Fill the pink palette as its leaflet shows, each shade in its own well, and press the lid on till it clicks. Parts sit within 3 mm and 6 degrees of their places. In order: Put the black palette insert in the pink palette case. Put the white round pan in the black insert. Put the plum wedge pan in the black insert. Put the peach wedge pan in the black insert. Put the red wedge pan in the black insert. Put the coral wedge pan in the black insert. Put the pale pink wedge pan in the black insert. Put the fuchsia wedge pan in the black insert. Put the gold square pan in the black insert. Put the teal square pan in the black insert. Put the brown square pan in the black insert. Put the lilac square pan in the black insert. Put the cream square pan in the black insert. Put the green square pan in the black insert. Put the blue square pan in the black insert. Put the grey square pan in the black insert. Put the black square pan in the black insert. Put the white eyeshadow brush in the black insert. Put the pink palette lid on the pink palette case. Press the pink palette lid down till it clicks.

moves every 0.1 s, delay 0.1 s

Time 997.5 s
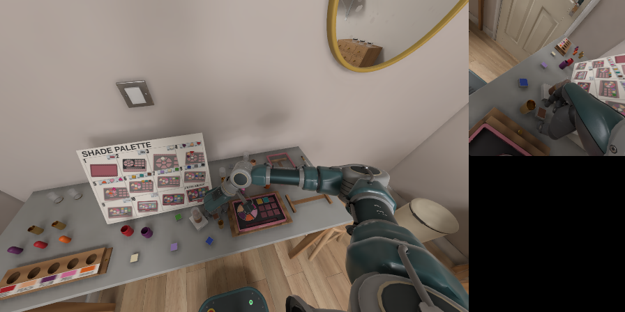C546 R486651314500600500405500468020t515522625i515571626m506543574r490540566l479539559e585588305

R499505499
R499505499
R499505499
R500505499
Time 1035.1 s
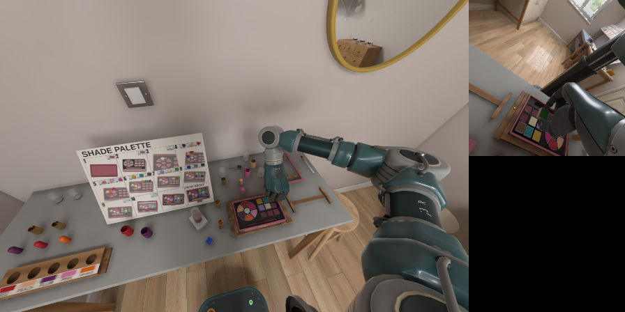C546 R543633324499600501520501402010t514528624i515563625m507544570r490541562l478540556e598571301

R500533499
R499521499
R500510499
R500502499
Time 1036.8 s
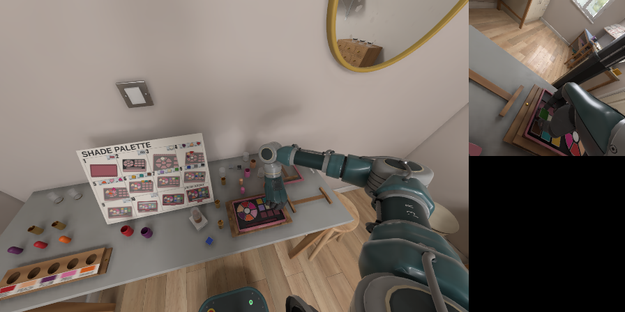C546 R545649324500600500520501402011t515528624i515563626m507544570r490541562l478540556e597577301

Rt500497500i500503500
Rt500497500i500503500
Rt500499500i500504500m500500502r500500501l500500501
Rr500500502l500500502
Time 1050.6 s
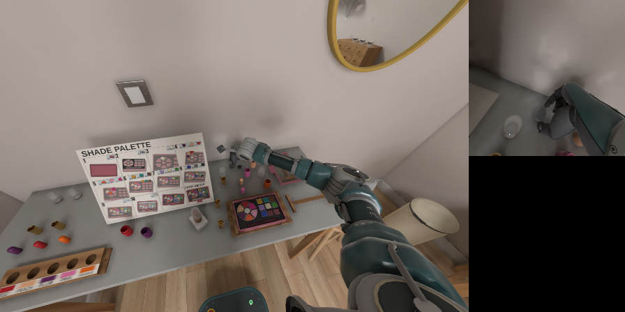C546 R501650379480598497490501599020t515522624i515571625m506544574r490540566l479539559e580592306

R499469497
R497454491501498500500
R494452480501495499500
R490460463501491499500e514483499
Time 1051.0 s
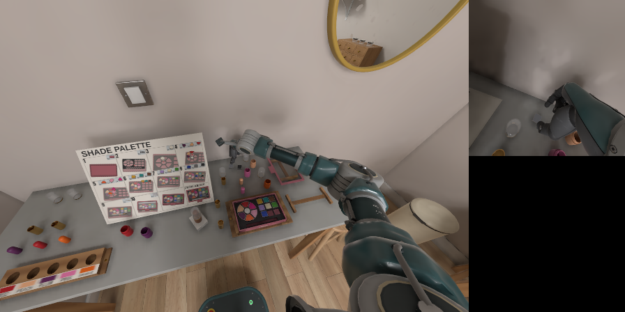C546 R499635376480598498487499599020t515522624i515571625m506544574r490540566l479539559e583587307

R486474449501488499500e516488495
R483486439502484499500
R481493436502481498500
R480498434502479497500
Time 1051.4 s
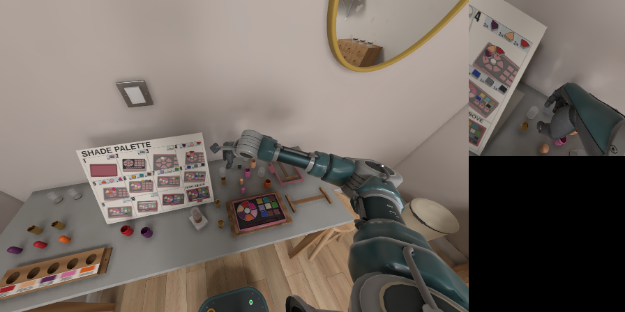C546 R494627357481598497470497595020t515522624i515571625m506544574r490540566l479539559e588584305

R480500435502478497500
R479501435502477497500e501501499
R476501436502477497500e495502503
R469500439502477497500e483504510
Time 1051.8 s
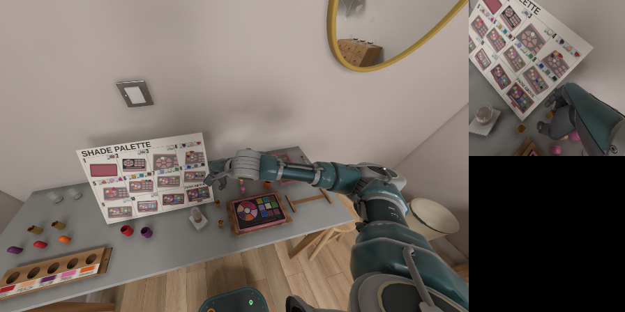C546 R485626328487599496439496579020t515522624i515571625m506544574r490540566l479539559e589585304

R462501444501477497500e470509515
R453500454501478496500e456510521
R446501466501480496500e445508523
R441503479501482497500e440505521
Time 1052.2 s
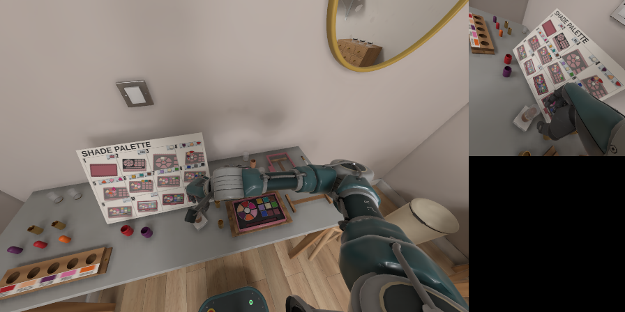C546 R470627311493600495420497560020t515522624i515571625m506544574r490540566l479539559e578588309

R443508488501485498500e443504515
R453515494501488498500
R465523496501492499500
R479526498501496500500
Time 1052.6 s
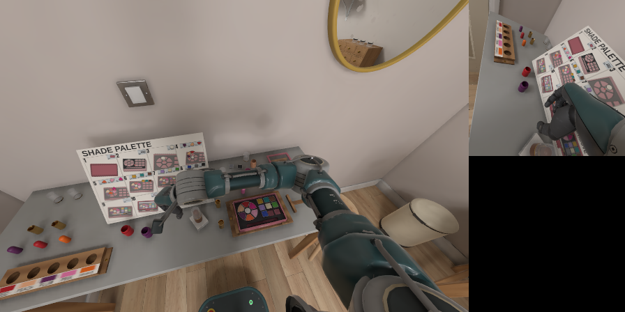C546 R450631306498600495409500542020t515522624i515571625m506544574r490540566l479539559e555590316

R490523499501498500500
R497514500
R499505499
R500501499
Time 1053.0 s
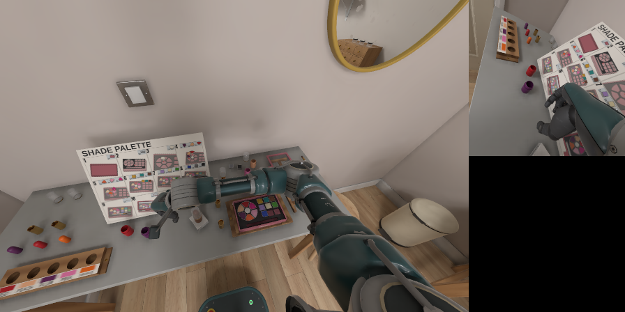C546 R445639306499600496408500540020t515522624i515571625m506544574r490540566l479539559e550594315

hold
hold
hold
B500502500
B500508500
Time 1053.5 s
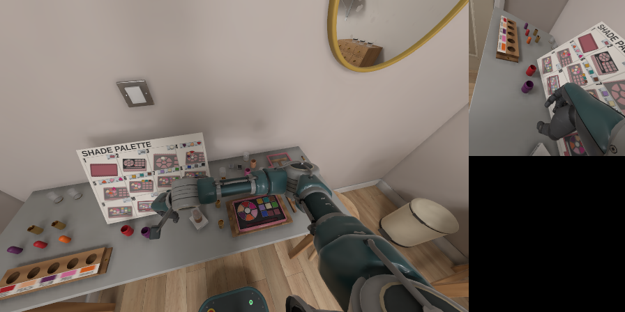C546 R446639306498600496408500540020t515522624i515571625m506544574r490540566l479539559e550595315

B500518500
R497500498500500500500 B500528500
B500538500
B499546500
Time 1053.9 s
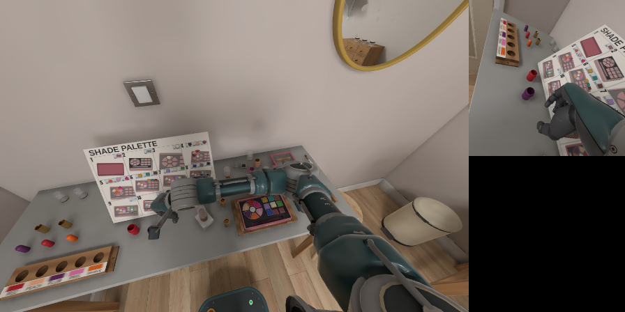C546 R445639306498600496408500540020t515522624i515571625m506544574r490540566l479539559e551595315

B499554500
B499559500
B500564500
B500568500
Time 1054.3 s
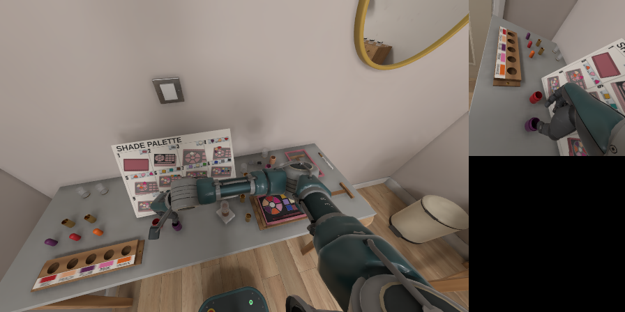C546 R445639306498600496408500540020t515522624i515571625m506544574r490540566l479539559e550595315

B500571500
B499572500
B499571500
B499569500
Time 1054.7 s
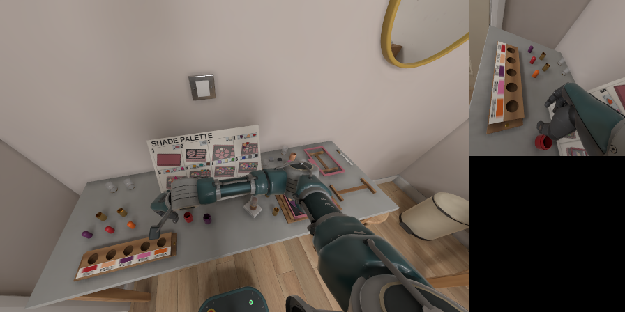C546 R445639306498600496408500540020t515522624i515571625m506544574r490540566l479539559e554595316

B499566500
B499562500
B500557500
B500550499
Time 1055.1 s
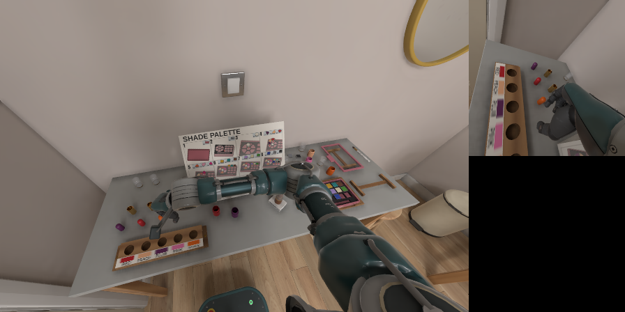C546 R446639306498600496408500540020t515522624i515571625m506544574r490540566l479539559e551595315

B500542499
B499534500
B500525500
B500515500
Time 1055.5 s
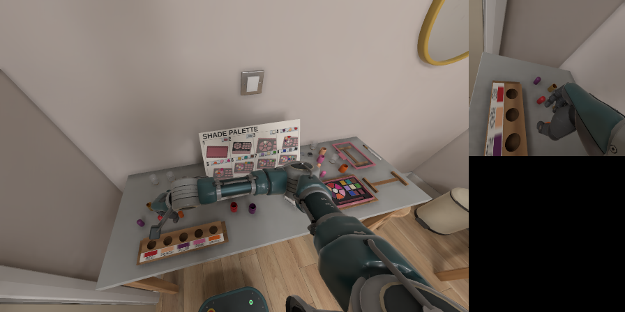C546 R446639306498600496408500540020t515522624i515571625m506544574r490540566l479539559e553595315

hold
hold
hold
hold
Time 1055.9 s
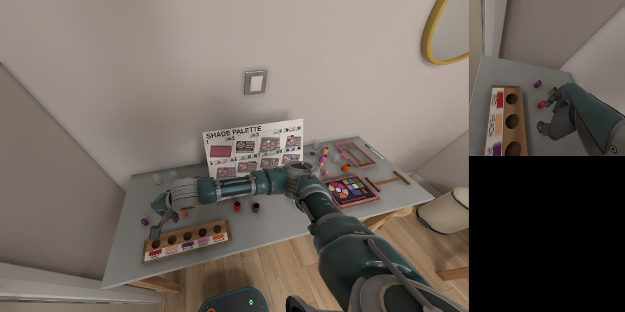C546 R445639306498600496408500540020t515522624i515571625m506544574r490540566l479539559e550595315

hold
R489492507501497500500
R479485516501494500500
R466485528502489500500
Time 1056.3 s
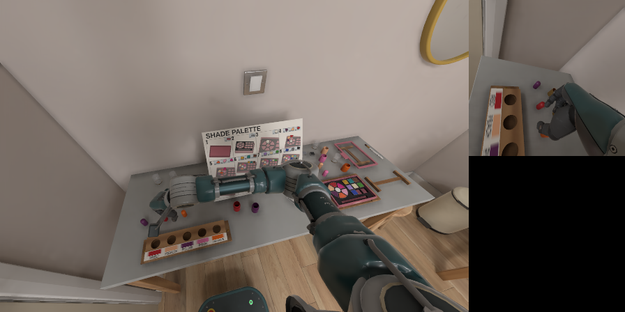C546 R443637308498600496407500538020t515522624i515571625m506544574r490540566l479539559e549594315

R458493535502485499500
R453500540502483500500
R453508540503483500500
R463520532503487500500
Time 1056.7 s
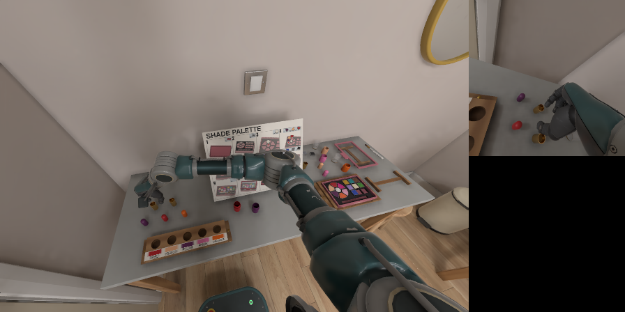C546 R427636323500600498402500517020t515522624i515571625m506544574r490540566l479539559e536587318

R474530522502491501500
R487533511
R495529504
R500518500501500500500
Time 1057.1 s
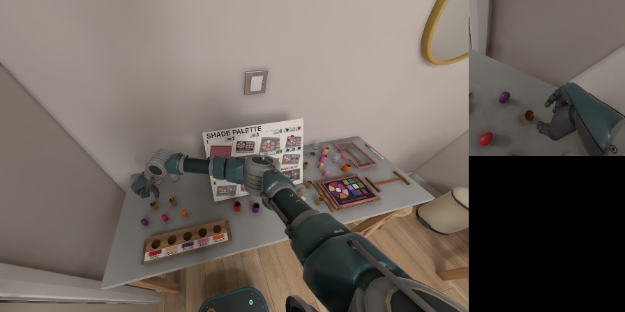C546 R418648331500600499400500506020t515522624i515571625m506544574r490540566l479539559e522590314

hold
hold
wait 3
R501500498
R502500498
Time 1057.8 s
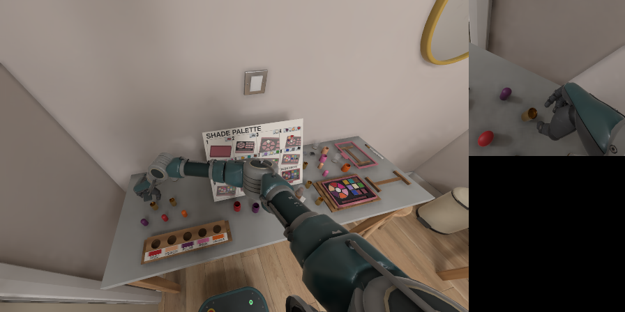C546 R418650331500600500400500506020t515522624i515571625m506544574r490540566l479539559e522591314

hold
hold
hold
R500485499t500498500i500502500
